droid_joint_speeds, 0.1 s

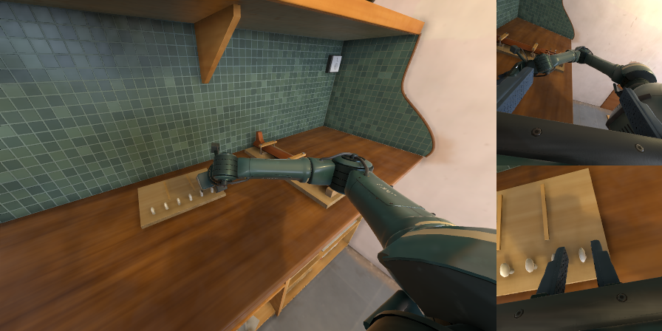R joints 76 38 -81 104 -141 71 65, 592 -127 62, 71 6 -70, 10 -99 2, 30. L joints 53 46 0 116 -51 79 -7, 347 164 381, 3 -99 -13, -98 -5 19, 110. Torso joints 422. Base. Head -26 32. Camera 110 -39 430, 76 -37 -53, -44 -90 0

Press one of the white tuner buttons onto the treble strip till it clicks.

[0.00, 0.00, 0.00, 0.00, 0.00, 0.00, 0.00, 0.73, 0.00, 0.00, 0.00, 0.00, 0.00, 0.00, 0.00, 0.00, 0.000, 0.000, 0.000, 0.00, 0.00, 0.00]
